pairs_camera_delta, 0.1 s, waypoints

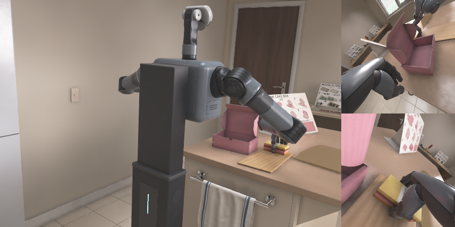R 585 198 1705, -6 97 22, 63 -14 76, 51, tips 16 12 124, 26 79 124, 6 79 124, -15 78 121. L 196 18 1830, -5 98 21, -97 -1 -23, 10, tips 17 -34 124, 25 -61 125, 6 -60 125, -13 -40 66. Base. Camera 557, 5 -98 -22

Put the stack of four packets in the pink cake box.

R: position x=+1 y=-14 z=-3 rotation rx=+0.0 ry=-0.2 rz=-0.1 grip=-15 thumb thumb_x=+1 thumb_y=+19 thumb_z=-3 index index_x=-1 index_y=-10 index_z=-2 middle middle_x=+0 middle_y=-5 middle_z=-1 ring ring_x=+0 ring_y=-2 ring_z=+0 | L: position x=+0 y=+1 z=+0 rotation rx=+0.0 ry=+0.3 rz=+0.0 grip=-1 thumb thumb_x=+0 thumb_y=+0 thumb_z=+0 index index_x=+0 index_y=+0 index_z=+0 middle middle_x=+0 middle_y=+0 middle_z=+0 ring ring_x=+0 ring_y=+0 ring_z=+0 | base forward=+0 left=+0 turn_left=+0.0
